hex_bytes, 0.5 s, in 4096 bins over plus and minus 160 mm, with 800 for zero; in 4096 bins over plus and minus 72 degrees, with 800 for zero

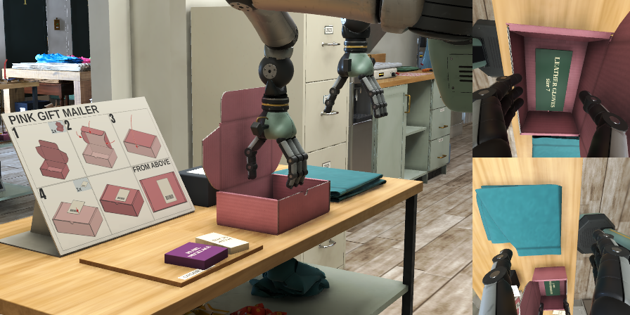R 305 216 1911, 0 100 1, 83 0 -56, 126, tips 0 -75 145, 23 74 147, 0 74 147, -23 74 147. L 81 330 1610, -2 100 1, -83 -2 56, 93, tips 0 56 145, 23 -55 147, 0 -55 147, -23 -55 147. Camera 433, 0 18 98, 100 0 0

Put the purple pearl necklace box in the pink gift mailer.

7FC8007FF800800800000800800800800800800800800800800800800DF369175A8028037B7373800800800800800800800800800800800800
